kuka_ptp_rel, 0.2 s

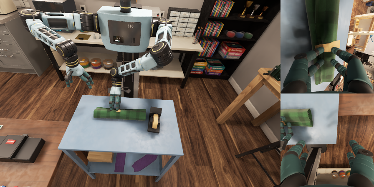R joints 107 66 -111 127 -87 82 -31, 382 -234 172, 0 0 -100, 0 -100 0, 109, tips 19 -63 131, 19 63 131, -19 63 131, -19 -62 131. L joints 89 0 -127 105 -147 78 128, 449 -32 48, 72 -1 -70, 70 0 72, 16, tips 18 17 131, 19 -15 131, -19 -16 131, -19 17 131. Torso joints 756. Base. Camera 921 107 696, -69 2 -73, -4 100 6

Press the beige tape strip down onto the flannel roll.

R: GRIP(110.0)
L: PTP_REL {A1 0.01, A2 0.03, A3 -0.01, A4 0.05, A5 -0.02, A6 0.01, A7 0.02}
L: GRIP(21.8)
L: SET_index({index_x 0.0, index_y -1.3, index_z -0.2})
